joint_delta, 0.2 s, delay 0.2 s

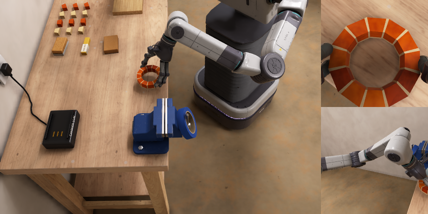R joints 48 67 0 124 -42 54 -119, 461 -166 330, 23 97 -7, 96 -24 -12, 126, tips 0 -75 146, 12 74 147, -12 74 147. L joints 88 22 -52 92 -136 92 -49, 719 22 50, 58 -12 -80, -18 -98 1, 100, tips 0 60 146, 12 -57 147, -12 -58 147. Torso joints 120. Camera 1191 671 978, -34 -45 -82, -71 70 -8

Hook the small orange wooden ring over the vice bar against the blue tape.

R498500501500500500500500 L436654601645557424484485t500472500i500522500m500521500
